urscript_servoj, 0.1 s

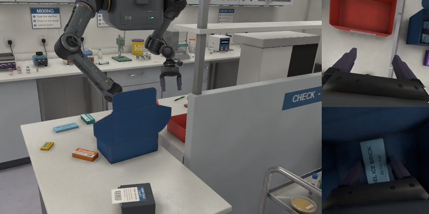R joints 49 37 -110 83 -20 -36 -67, 418 -206 24, 34 3 -94, 10 -99 0, 72. L joints -40 -5 -34 135 69 -59 129, 236 129 225, 37 -6 -93, 0 -100 7, 94. Torso joints 728. Base. Camera 1613 -672 725, -82 44 -36, 46 89 3
servoj([0.8568, 0.6409, -1.9152, 1.4488, -0.3481, -0.6345, -1.1628]) # right
rq_move(59) # right
servoj([-0.6997, -0.0913, -0.5934, 2.3608, 1.2044, -1.0366, 2.2444]) # left
rq_move(0) # left
set_torso([0.728])
set_base([0.000, 0.000, 0.0000])

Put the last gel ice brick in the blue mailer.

servoj([0.8740, 0.6663, -1.9043, 1.4976, -0.3768, -0.6530, -1.1512]) # right
servoj([-0.6988, -0.0922, -0.5942, 2.3596, 1.2044, -1.0361, 2.2448]) # left
set_base([0.000, 0.000, -0.0001])
